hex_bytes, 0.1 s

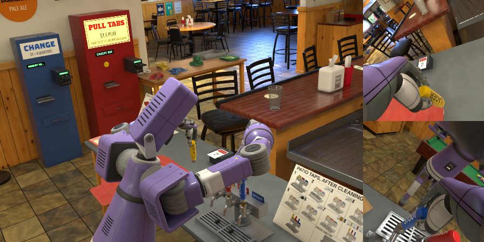R 194 828 1361, 1 100 0, -80 1 -60, 22, tips 15 26 124, 24 63 125, 5 64 125, -10 43 55. L -8 808 1719, 0 100 -1, -48 -1 -88, 22, tips 16 -27 124, 24 -64 125, 6 -64 125, -10 -43 55. Base. Camera 1143, -3 37 93, 100 8 0

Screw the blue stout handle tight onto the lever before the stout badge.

80880580C800800800ED3800800800800800800800800800800800800800800800800800800ECE800800800800800800800800800800800800800800800
